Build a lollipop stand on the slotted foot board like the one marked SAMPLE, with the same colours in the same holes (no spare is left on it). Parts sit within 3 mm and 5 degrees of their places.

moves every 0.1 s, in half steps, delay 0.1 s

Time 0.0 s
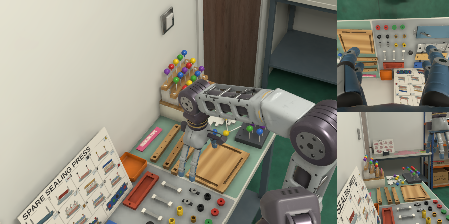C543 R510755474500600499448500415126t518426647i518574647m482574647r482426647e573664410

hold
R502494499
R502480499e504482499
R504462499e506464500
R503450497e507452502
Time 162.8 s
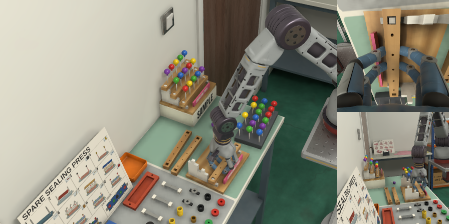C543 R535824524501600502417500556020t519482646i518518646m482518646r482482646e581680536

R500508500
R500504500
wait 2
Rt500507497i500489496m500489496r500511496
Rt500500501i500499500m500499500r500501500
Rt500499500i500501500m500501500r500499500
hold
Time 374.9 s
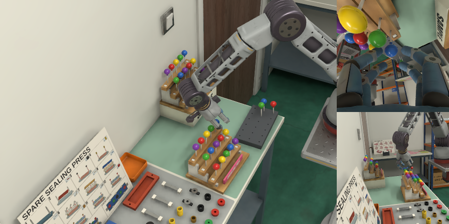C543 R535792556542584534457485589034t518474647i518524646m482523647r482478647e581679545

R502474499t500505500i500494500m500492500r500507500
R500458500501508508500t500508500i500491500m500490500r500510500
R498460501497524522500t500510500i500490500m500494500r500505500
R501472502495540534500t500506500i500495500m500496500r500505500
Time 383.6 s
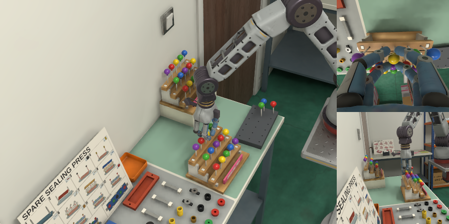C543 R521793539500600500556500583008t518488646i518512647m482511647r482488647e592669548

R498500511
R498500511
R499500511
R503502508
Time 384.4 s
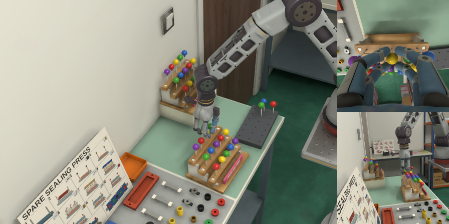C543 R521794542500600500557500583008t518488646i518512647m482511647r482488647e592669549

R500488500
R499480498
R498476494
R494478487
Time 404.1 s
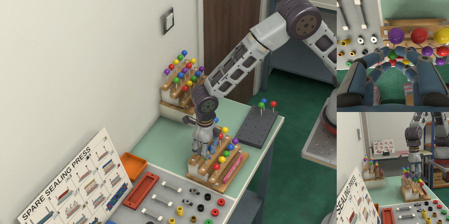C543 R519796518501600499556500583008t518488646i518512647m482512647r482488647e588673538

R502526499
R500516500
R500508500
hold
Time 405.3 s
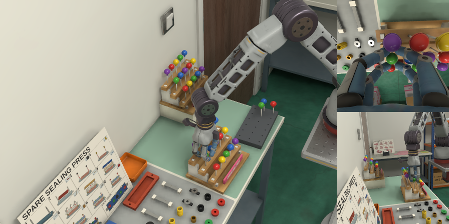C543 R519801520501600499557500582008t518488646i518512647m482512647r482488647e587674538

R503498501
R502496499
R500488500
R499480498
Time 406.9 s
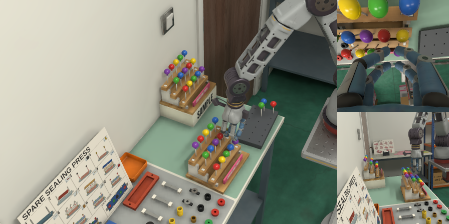C543 R548800542500600500557500582008t518488646i518512647m482512647r482488647e603661549

R505520502
hold
hold
R500500500
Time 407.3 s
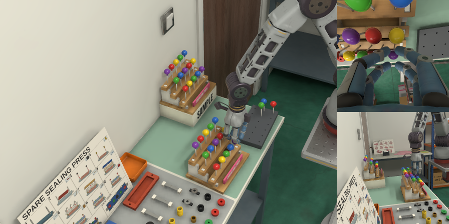C543 R549804542500600500557500582008t518488646i518512647m482512647r482488647e602662549

hold
R500508500
R503520501502500499500
R503526501
R503522501
R500514500
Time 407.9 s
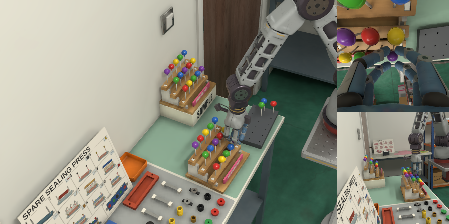C543 R549808543501600501557499582008t518488646i518512647m482512647r482488647e598664548

hold
R499502498
R501500497
R502500499
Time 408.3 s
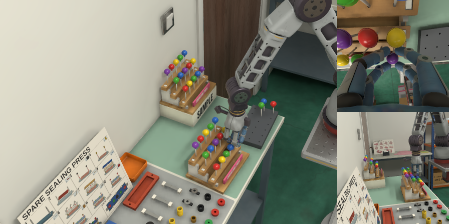C543 R549809543500600501557499582008t518488646i518512647m482512647r482488647e598665548

R499500504
R497500510
R496500512
R498500511
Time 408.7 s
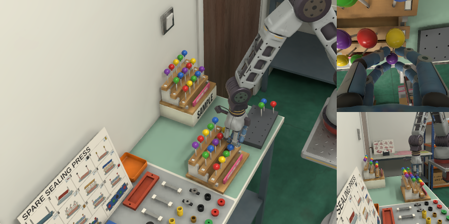C543 R549809544500600501557499582008t518488646i518512647m482512647r482488647e598665549

R499500509
R502500506
R503500503
hold
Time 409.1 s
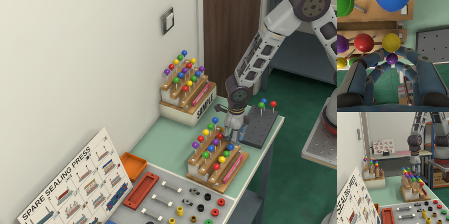C543 R549809545500600501557499582008t518488646i518512647m482512647r482488647e598665550

R500498500
R500492500
R499484498
R499478496
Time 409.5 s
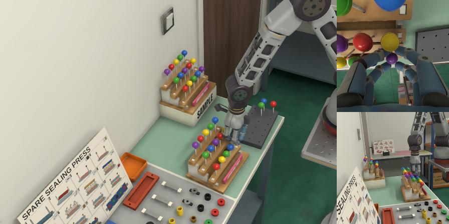C543 R549808545500600501557499582008t518488646i518512647m482512647r482488647e599664550

R496478493
R489482480
R477492457
R474498450
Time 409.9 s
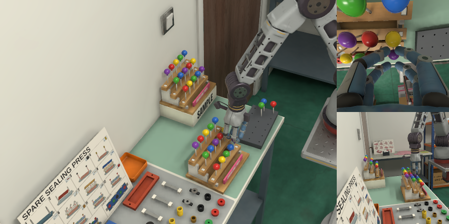C543 R547804542500600501557499582008t518488646i518512647m482512647r482488647e600663548

R479502457
R488500477
R494500489
hold
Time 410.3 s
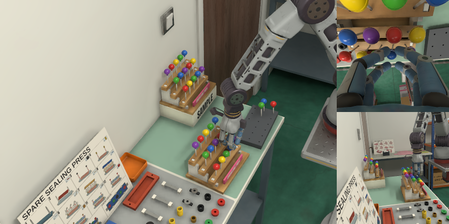C543 R544804535501600501557499582008t518488646i518512647m482512647r482488647e599665545

hold
hold
R500512500
R500524500500498500500
R501526502
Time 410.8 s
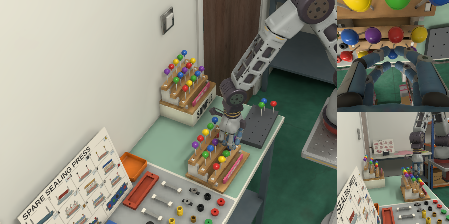C543 R544805535500600501557499582008t518488646i518512647m482512647r482488647e597666545

R503518501
R500510500
hold
R501502497
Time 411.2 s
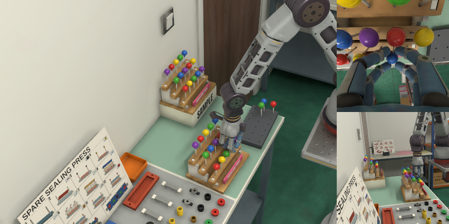C543 R544808535501600501556499583008t518488646i518512647m482512647r482488647e595667544

hold
R501500502
R496500508
R495500510
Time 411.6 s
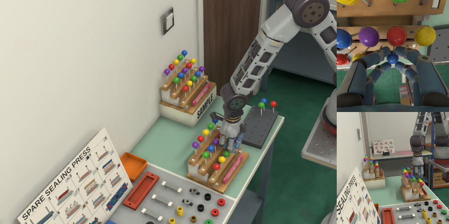C543 R544808535500600501556499583008t518488646i518512647m482512647r482488647e595667545

R495500510
R499500509
R503500508
R504500505
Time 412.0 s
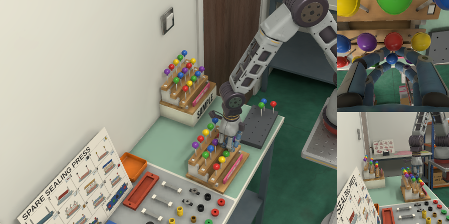C543 R543809537501600501556499583008t518488646i518512647m482512647r482488647e595667546

hold
R501498502
R500496500
R500488500
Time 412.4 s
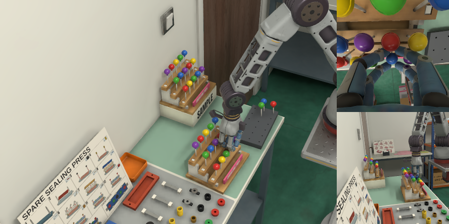C543 R544808538500600501556499583008t518488646i518512647m482512647r482488647e595667546

R499482496
R498476494
R494478489
R486486471
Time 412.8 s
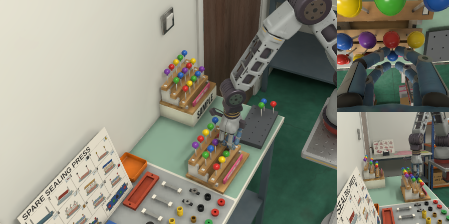C543 R543805537500600501556499583008t518488646i518512647m482512647r482488647e598665546

R480496454
R480500454
R487500468
R494500483498500501500
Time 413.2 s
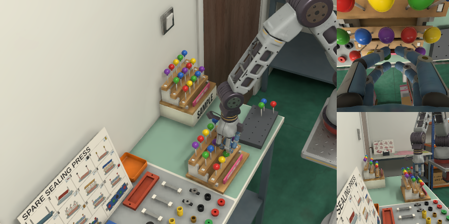C543 R540803529501600501556499583008t518488646i518512647m482512647r482488647e597666542

hold
hold
hold
R496512499
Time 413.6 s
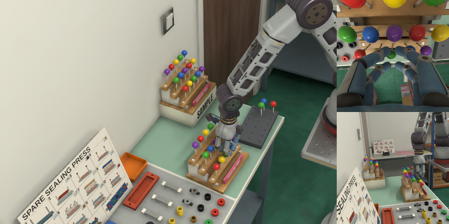C543 R540804528500600500556500583008t518488646i518512647m482512647r482488647e596666541

R493524498500502500500
R493526498
R497518499
R497510499
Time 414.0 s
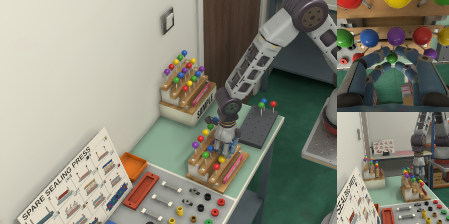C543 R539808527500600500557500582008t518488646i518512647m482512647r482488647e593669541

hold
R499502504
R499500509
R497500510
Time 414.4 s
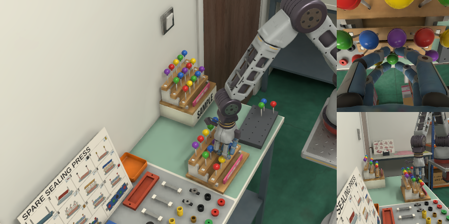C543 R538808528500600500557500582008t518488646i518512647m482512647r482488647e593669541

R497500510
R499500509
R503500508
hold
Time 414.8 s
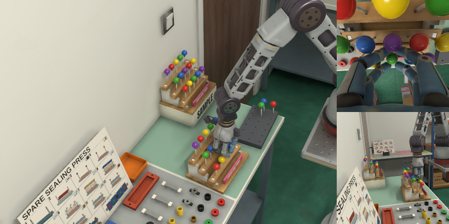C543 R538808530500600500557500582008t518488646i518512647m482512647r482488647e592669542

R503500501
hold
R500496500
R500488500
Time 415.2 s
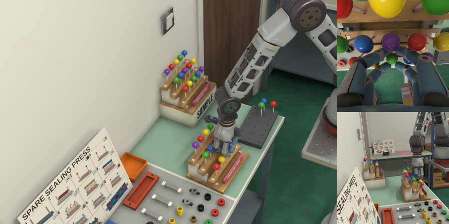C543 R538808530500600500557500582008t518488646i518512647m482512647r482488647e593669542

R499480498
R498476494
R494478489
R488486470
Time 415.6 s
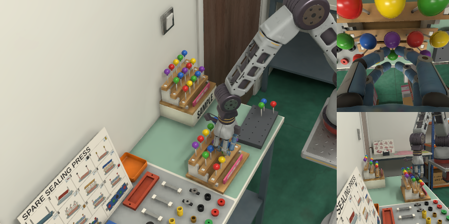C543 R538804529500600500557500582008t518488646i518512647m482512647r482488647e595667542

R480496454
R480500454
R486500467
R492500484
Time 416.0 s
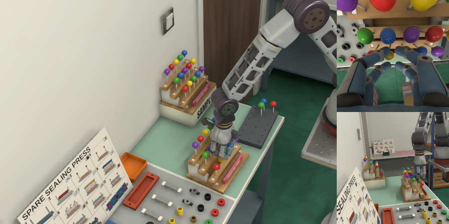C543 R534803521500600500557500582008t518488646i518512647m482512647r482488647e594669538

hold
hold
hold
R500514500
R499526498
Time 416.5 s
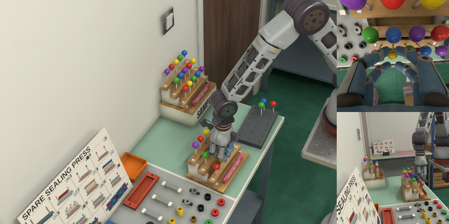C543 R534804520500600500557500582008t518488646i518512647m482512647r482488647e593669538

R499528498
R502516499
R500508500
R500506500
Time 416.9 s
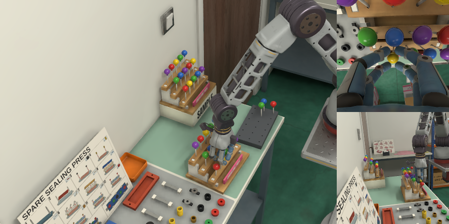C543 R534808520500600500557500582008t518488646i518512647m482512647r482488647e591671537

R498502501
R497500503
R495500504
R495502504
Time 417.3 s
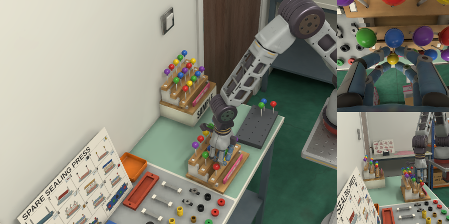C543 R534808520500600500557500582008t518488646i518512647m482512647r482488647e590672537

R495500504
R495500504
R494500502
R496500501
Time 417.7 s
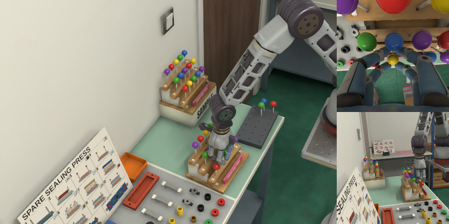C543 R533809521500600500557500582008t518488646i518512647m482512647r482488647e590672537

R498498501
R500494500
R502488499
R502480499
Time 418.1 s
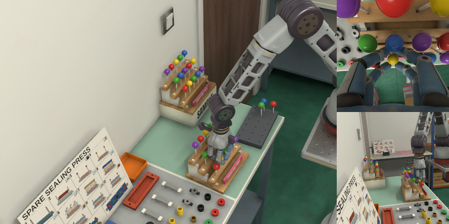C543 R532808521500600500557500582008t518488646i518512647m482512647r482488647e590672537

R501478496
R496478489
R486486471
R479494457
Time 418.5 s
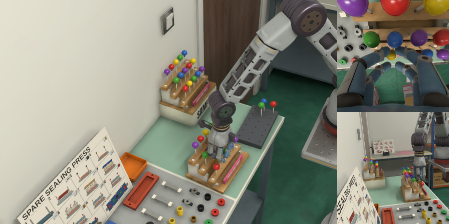C543 R532804520500600500557500582008t518488646i518512647m482512647r482488647e592670537

R481502456
R487500468
R495500485
hold
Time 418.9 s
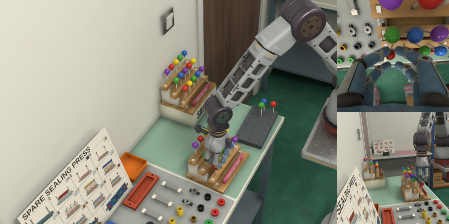C543 R529804512500600500557499582008t518488646i518512647m482512647r482488647e590672533

R500500500
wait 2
R498514501
R496526501
R498528501
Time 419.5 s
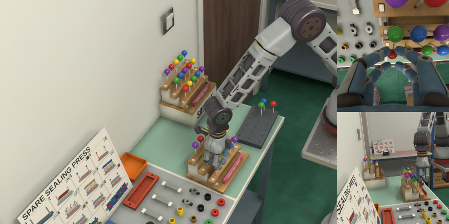C543 R529805512500600500557500582008t518488646i518512647m482512647r482488647e589674533

R500516500
R500508500
R498504501
R499502503
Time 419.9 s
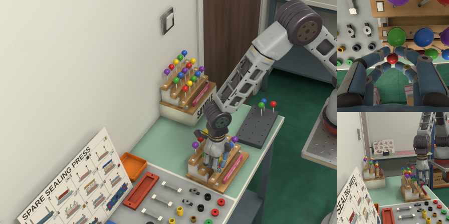C543 R528808512500600500557500582008t518488646i518512647m482512647r482488647e588675533

R498502507
R499500509
R499500509
R500500506
